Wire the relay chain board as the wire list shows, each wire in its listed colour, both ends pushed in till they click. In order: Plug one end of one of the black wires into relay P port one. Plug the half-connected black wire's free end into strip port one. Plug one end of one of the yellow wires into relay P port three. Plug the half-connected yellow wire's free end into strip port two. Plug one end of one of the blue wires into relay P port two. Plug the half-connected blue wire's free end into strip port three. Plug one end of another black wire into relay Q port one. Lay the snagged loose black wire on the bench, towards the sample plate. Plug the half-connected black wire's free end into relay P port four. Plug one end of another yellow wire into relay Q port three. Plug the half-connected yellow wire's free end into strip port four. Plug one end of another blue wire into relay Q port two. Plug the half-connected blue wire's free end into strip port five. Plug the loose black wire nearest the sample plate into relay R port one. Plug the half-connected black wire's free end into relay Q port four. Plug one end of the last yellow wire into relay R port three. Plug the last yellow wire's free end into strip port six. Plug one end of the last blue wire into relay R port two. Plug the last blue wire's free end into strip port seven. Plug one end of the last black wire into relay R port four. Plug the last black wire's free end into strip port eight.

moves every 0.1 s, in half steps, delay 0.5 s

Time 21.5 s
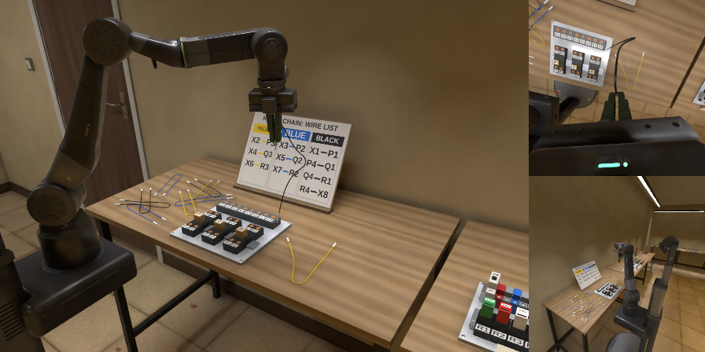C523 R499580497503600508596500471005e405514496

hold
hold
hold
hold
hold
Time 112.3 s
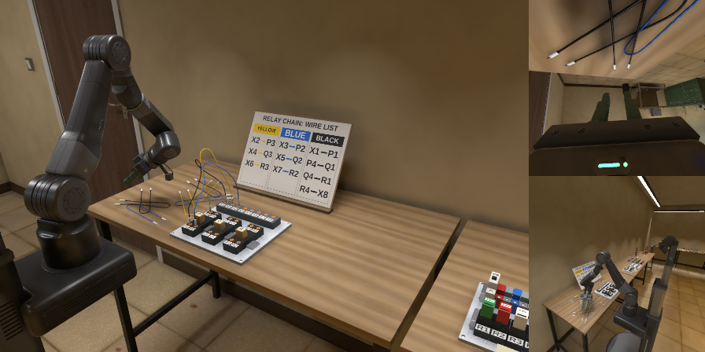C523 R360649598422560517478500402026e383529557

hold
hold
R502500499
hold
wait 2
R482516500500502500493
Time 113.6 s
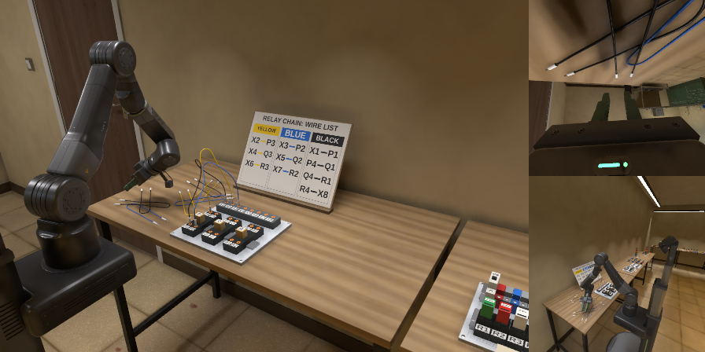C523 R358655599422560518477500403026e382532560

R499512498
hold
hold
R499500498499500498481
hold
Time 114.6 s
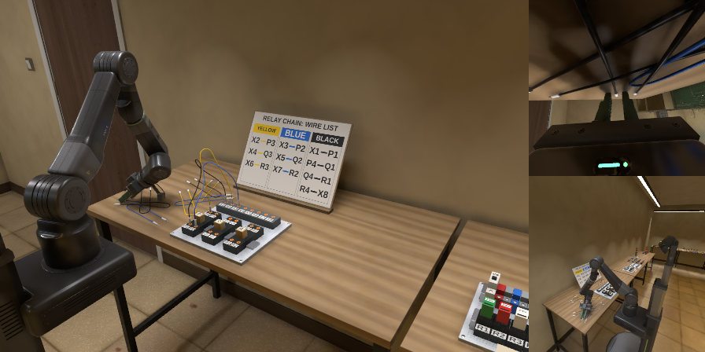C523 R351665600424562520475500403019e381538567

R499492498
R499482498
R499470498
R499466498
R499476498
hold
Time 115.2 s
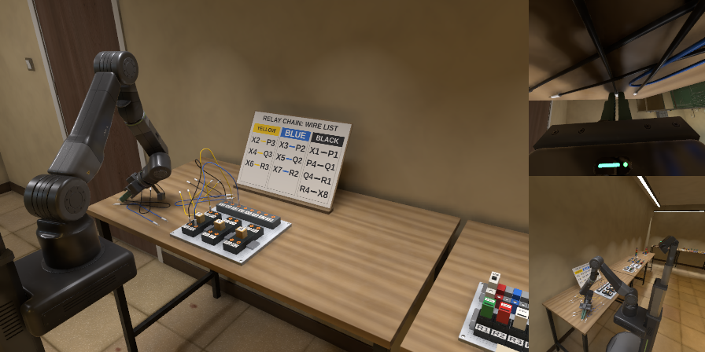C523 R351665600424562520475500403005e381538567

hold
hold
hold
hold
R502474499499498498500
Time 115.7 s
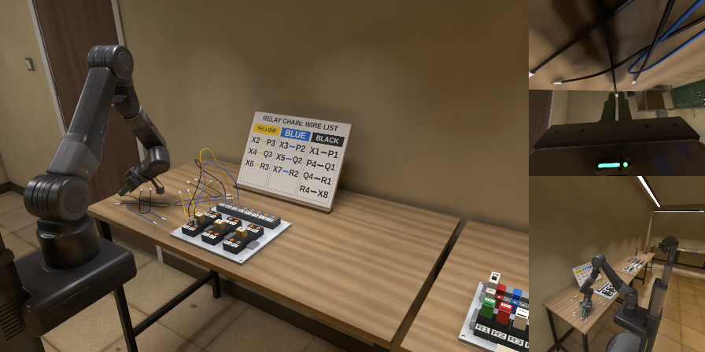C523 R351659600424562520475500403005e379533563

R502446499500494496500
R498424496498480487500
R498414496496464478500
R499412498497456470500
R499416498499454470500
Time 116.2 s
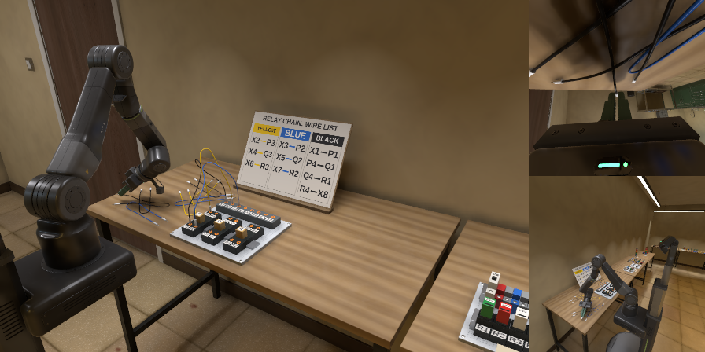C523 R351659600424562520475500403005e379532562

R498422496502454471500
R498428496506454471500
R500432496509452472500
R502432495510452471500
R503434496513454472500
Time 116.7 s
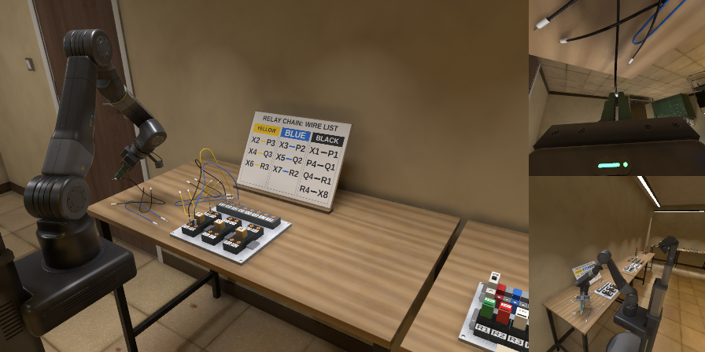C523 R351638600434575499502500400005e365518547

R503434496514454473500
R503434496517454476500
R503432496518454478500
R505430497521454479500
R506428499524454480500
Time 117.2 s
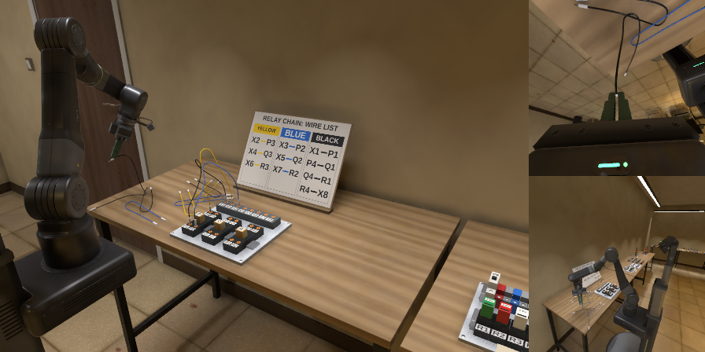C523 R352618600462591482545500411005e355511535

R509422500525454482500
R509418500526454485500
R508420503523460489500
R507430501518468491500
R504458500511482495500
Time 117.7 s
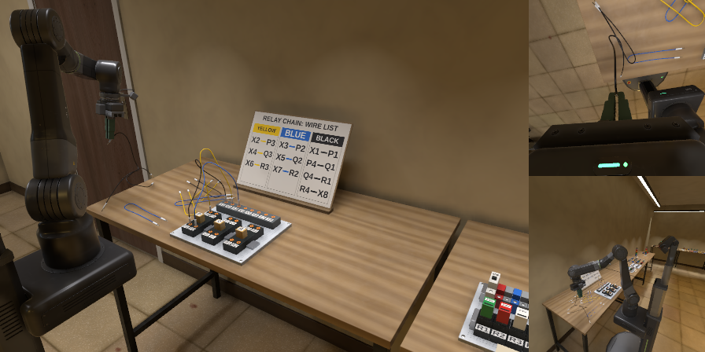C523 R352600600490599488578500438005e351505520

R502486499
hold
hold
hold
hold
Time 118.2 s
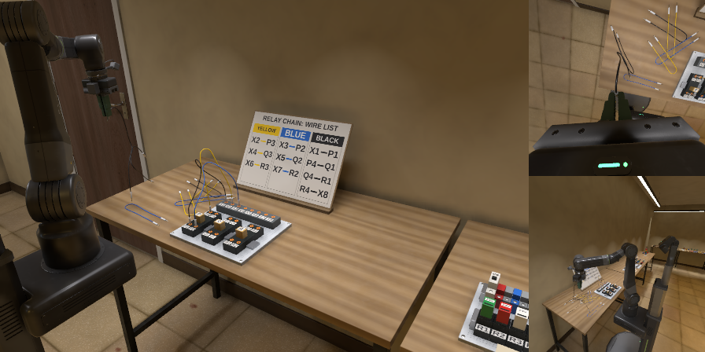C523 R354580600503600508595500470005e352502505

hold
hold
hold
hold
hold
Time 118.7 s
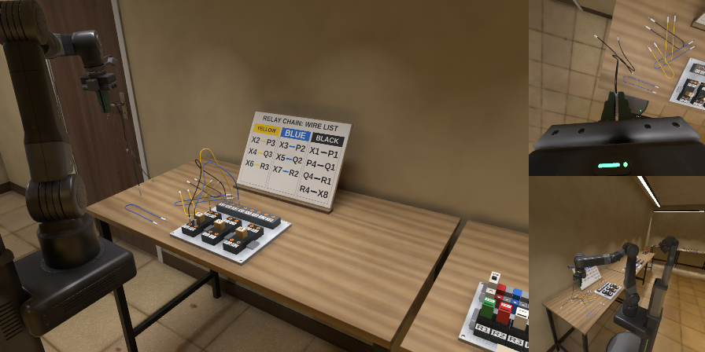C523 R354580600503600508596500471005e352502505

hold
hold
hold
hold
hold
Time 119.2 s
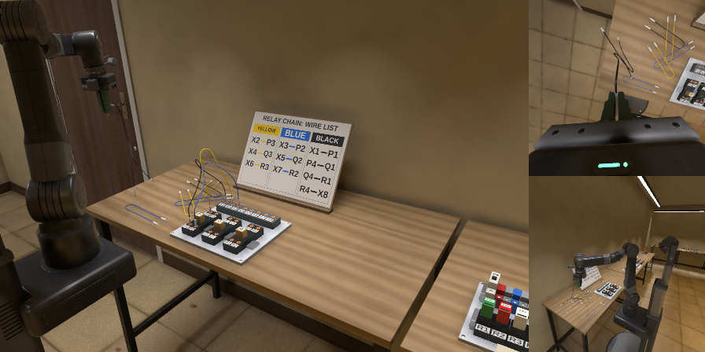C523 R354580600503600508596500471005e352502505

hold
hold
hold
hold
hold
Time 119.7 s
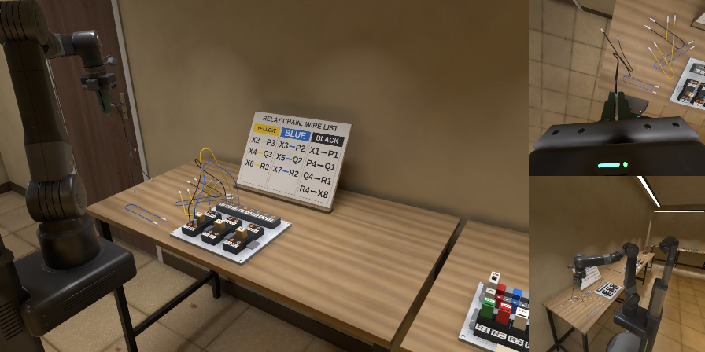C523 R354580600503600508596500471005e352502505

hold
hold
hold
R509478491
R519454484
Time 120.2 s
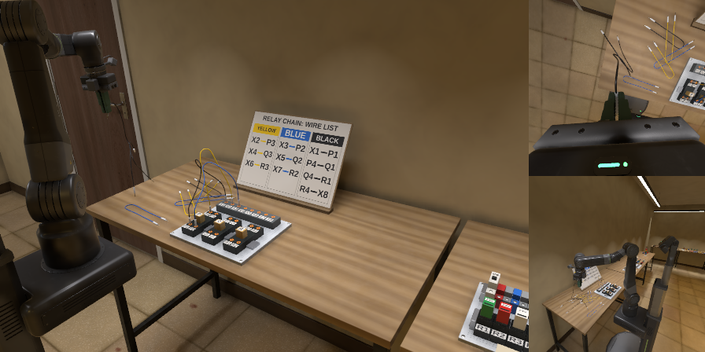C523 R354580600503600508596500471005e352502505

R528430476
R533416471
R534408469
R534410469500500500500
R531418472
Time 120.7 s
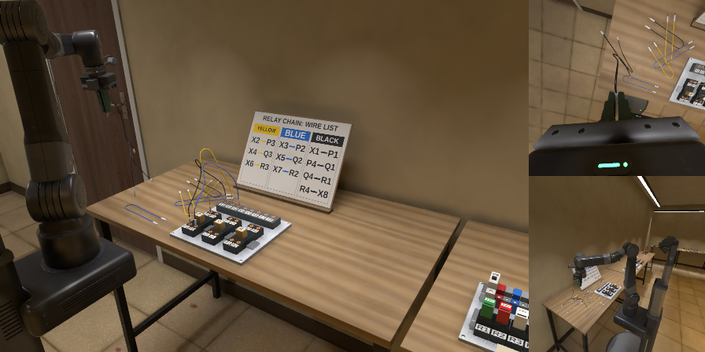C523 R355577600503600508596500471005e352502503

R525434479
R514462487
hold
hold
R502500499
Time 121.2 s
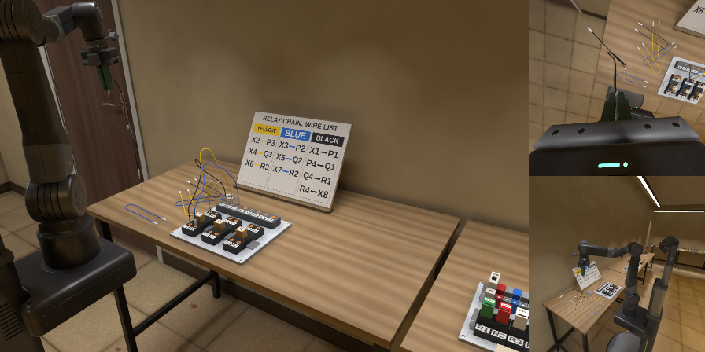C523 R364554592503600509596500471005e354501495

hold
hold
hold
hold
hold
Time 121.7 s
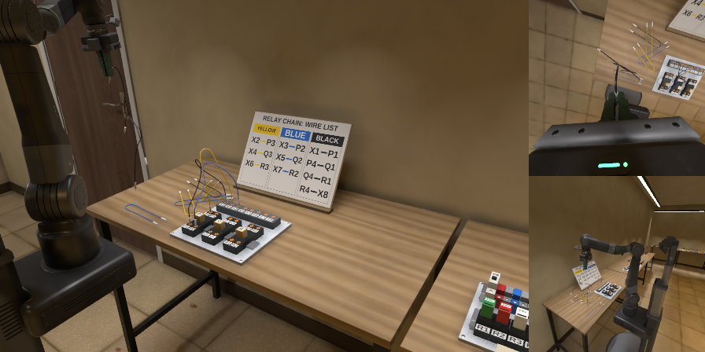C523 R366547590503600508596500471005e354501494

hold
hold
hold
hold
hold
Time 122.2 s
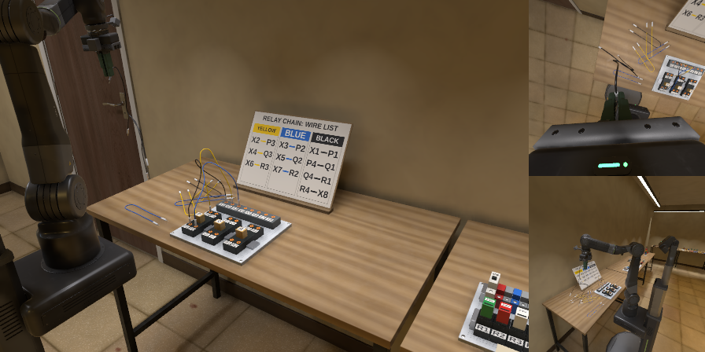C523 R367547590503600508596500471005e354501494

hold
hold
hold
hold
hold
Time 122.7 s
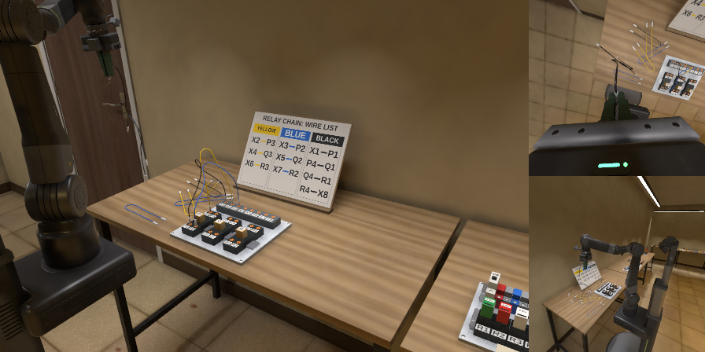C523 R367547590503600508596500471005e354501494

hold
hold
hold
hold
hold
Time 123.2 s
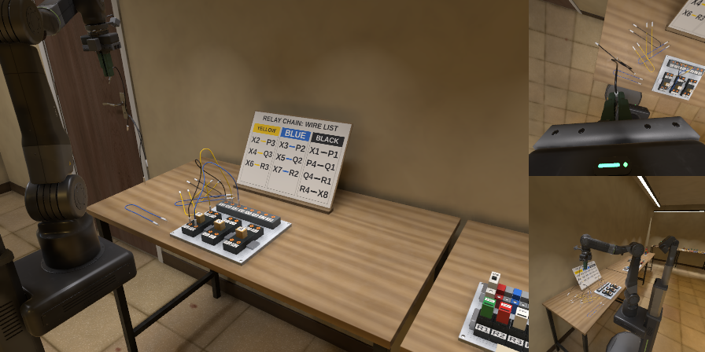C523 R367547590503600508596500471005e354501494

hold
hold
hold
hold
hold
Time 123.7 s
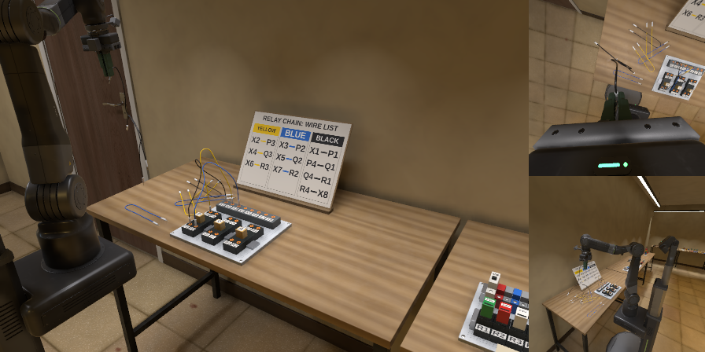C523 R367547590503600508596500471005e354501494

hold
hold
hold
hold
R513478490
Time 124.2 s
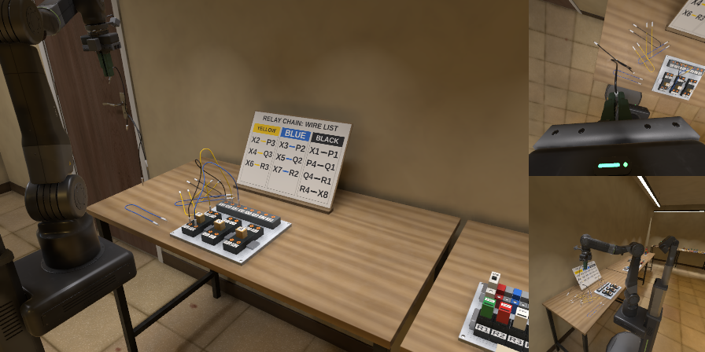C523 R367547590503600508596500471005e354501494

R527454478
R541430465501496493500
R551414458503494488500
R561408451506494484500
R569410445507494481500
R576418440507494481500
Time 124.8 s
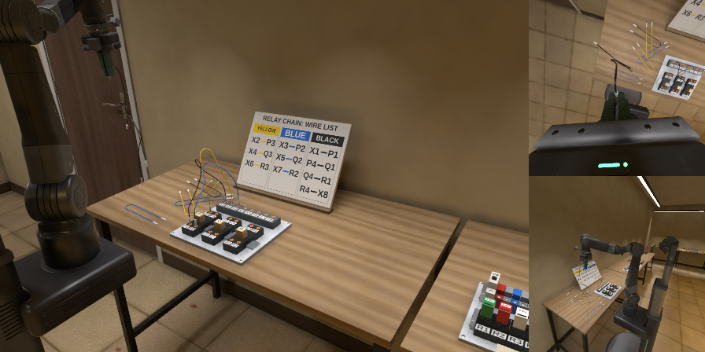C523 R368544589503600508596500471005e354501493

R582430435507494481500
R590446429508496479500
R595460424509496478500
R598474422510498480500
R600486422510500480500
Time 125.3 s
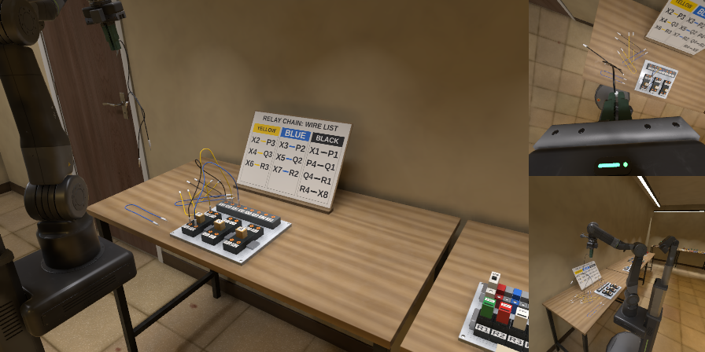C523 R384521576514598513596489476005e354501486

R599494424509502478500
R595496426509502478500
R593498429508502479500
R591498430507504481500
R590500433507506481500
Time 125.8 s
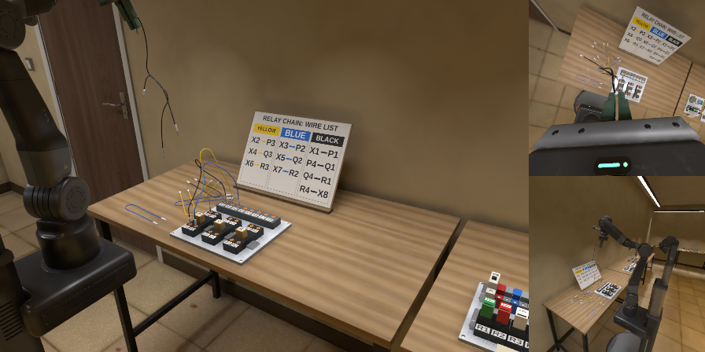C523 R409509556531592523594474477005e348502475

R591500430507506481500
R595498429504506480500
R598498427504506480500
R602498425502508481500
R602498421500508482500
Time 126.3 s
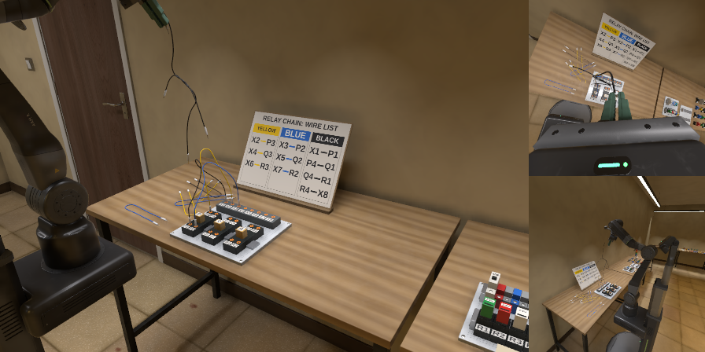C523 R434508536547583529588460473005e338503475

R602498421496508482500
R602498421492508484500
R603498423489508485500
R605498422490508487500
R605496422491508486500
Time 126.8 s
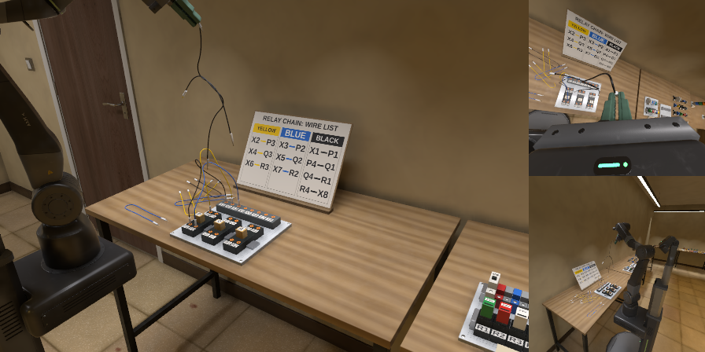C523 R459507516562573529578447467005e341502485

R600496422490508485500
R594496427490506485500
R581504437493504490500
R547546464496500506500
R512588492501496521500
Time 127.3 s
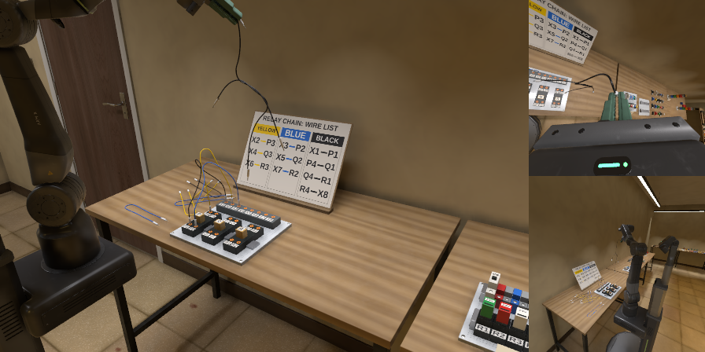C523 R487506494573566519568435467005e360501490

R494610505503494530500
R490618507501494535500
R492624506498494538500
R492624506496496539500
R491622504494498538500
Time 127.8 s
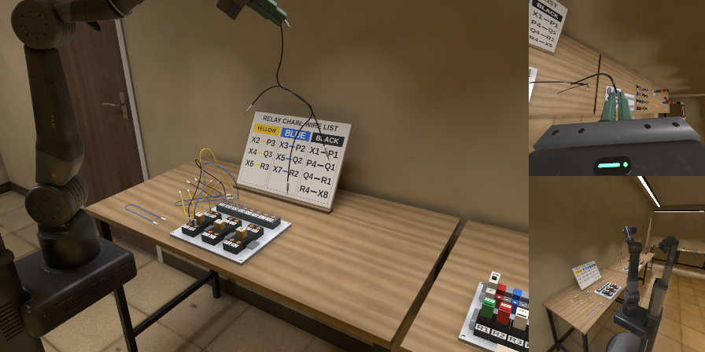C523 R506512479575565513565431470005e376503489

R491620504493498537500
R489620505493498537500
R489618505493500537500
R491620504493504537500
R492618506494506534500
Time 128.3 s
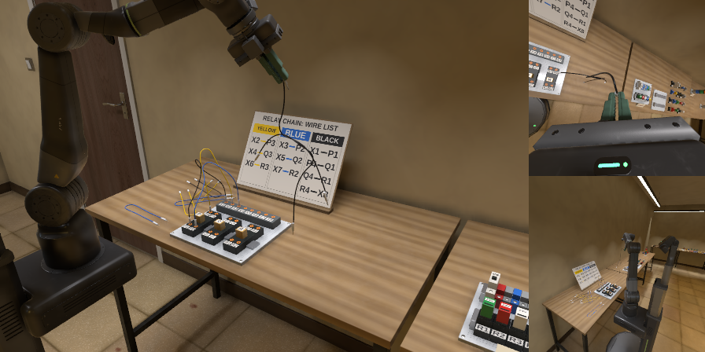C523 R504545480549586516586456473005e386506489

R491612504497506530500
R489604505500506524500
R482600509508504512500
R472602516513502500500
R457600525521502492500
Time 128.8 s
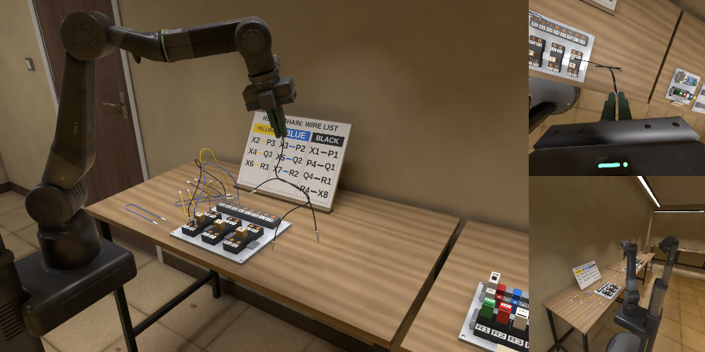C523 R503578481517598510596486474005e403512491

R442598536524500491500
R428588545529500491500
R418578552531500490500
R411566555531500490500
R407558560530500493500
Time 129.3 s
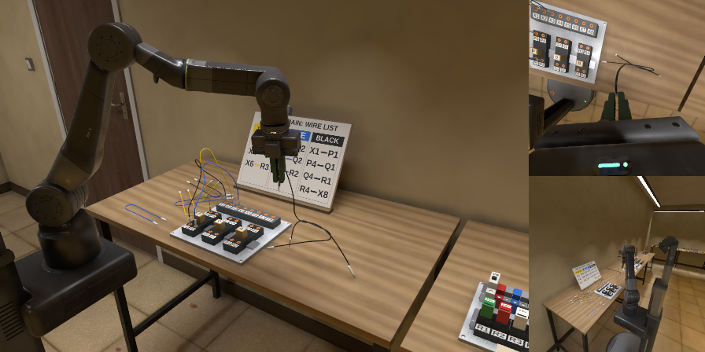C523 R498608484504599516596500471005e409516490

R404548563528500493500
R400542565525498492500
R403536566519498493500
R408530563514500496500
R425536551
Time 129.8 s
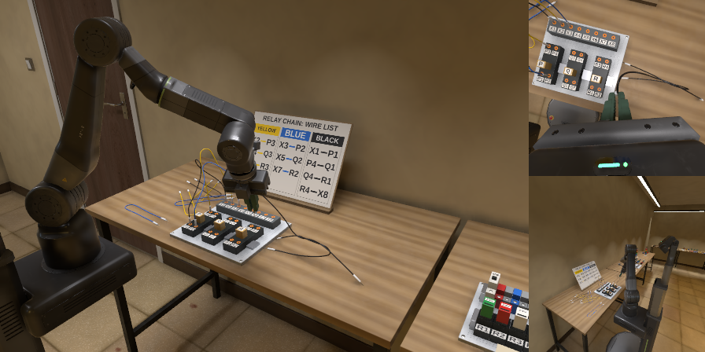C523 R477630498513590541596500470005e403512489

R445544537
R466546523501498502500
R483540510
R495524503
hold
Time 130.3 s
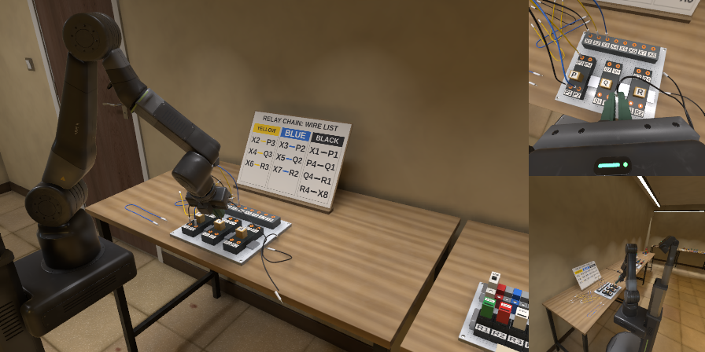C523 R452641515518580557595499470005e399511491

hold
hold
hold
hold
R495498504
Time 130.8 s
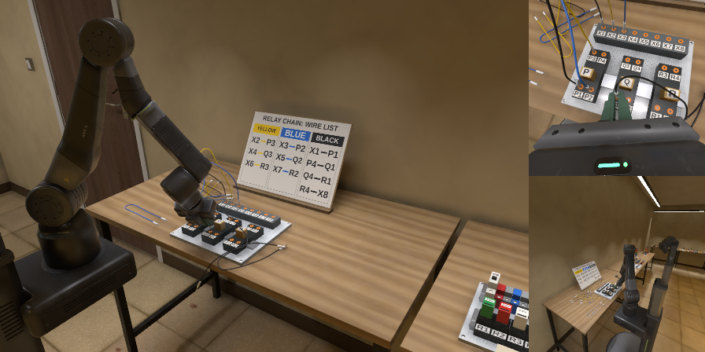C523 R446651519517580557596500471005e406514492

hold
R496498502
hold
hold
hold
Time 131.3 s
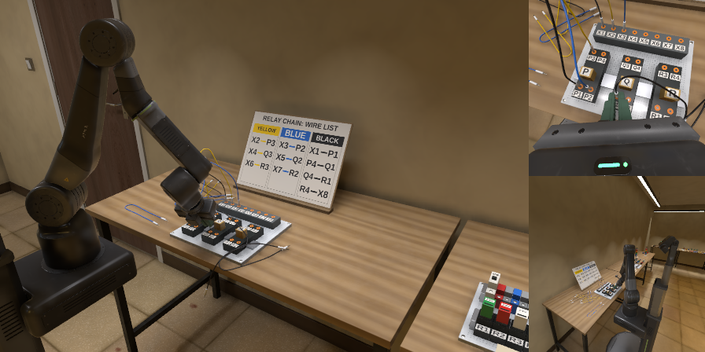C523 R446650519517580557596500471005e406514492

R498504501
R500508500
R499510498
R497508499
R498508501
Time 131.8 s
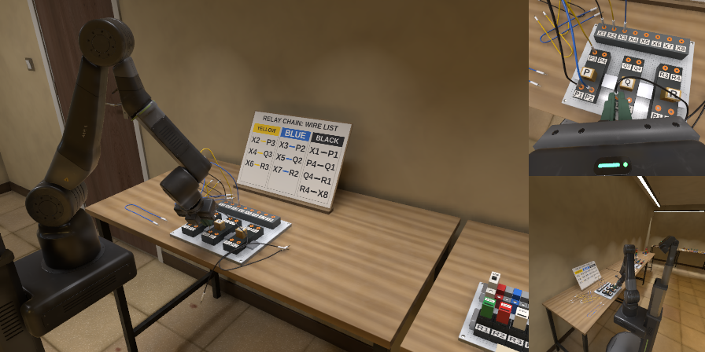C523 R446650519517580557596500471005e406514492

R498508501
R498506501
hold
hold
hold
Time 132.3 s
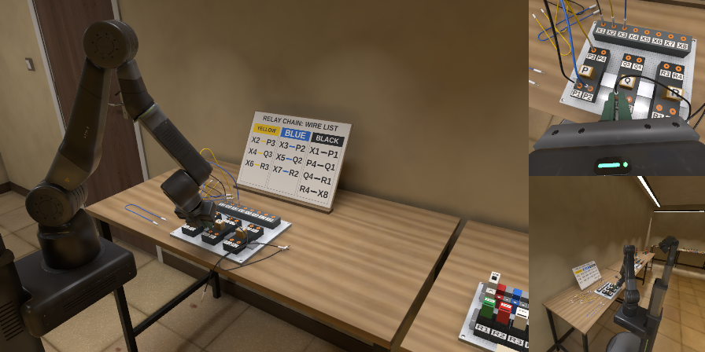C523 R446652519517580557596500471005e408515492

R498508501
R498514501
R498516501
R498516501
R498514501
R498516501
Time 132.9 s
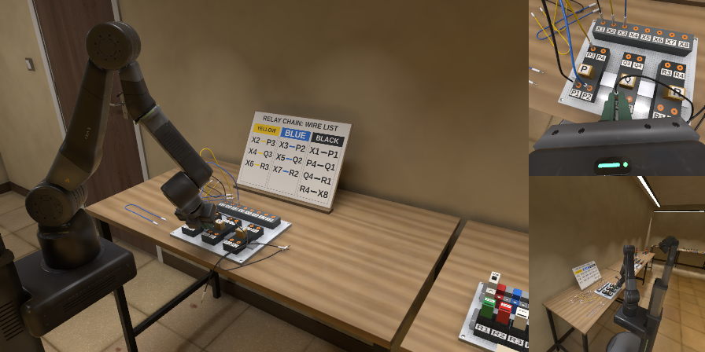C523 R446654519517580557596500471005e410516492

hold
hold
hold
R499508503
R499504503
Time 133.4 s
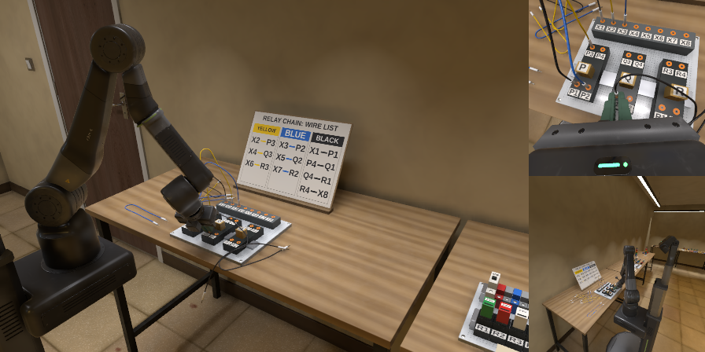C523 R446655519518579559596500471005e412518491

R499500503
R498496501
hold
R498496501
hold
hold
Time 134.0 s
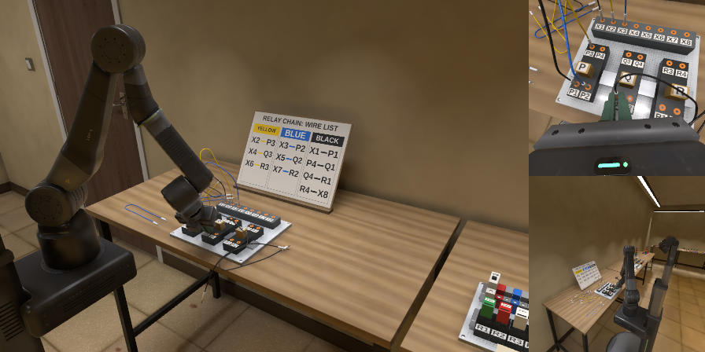C523 R446655519517580558596500471005e412517491

R498498501502500499510
R498500501502500499509
hold
hold
hold
hold
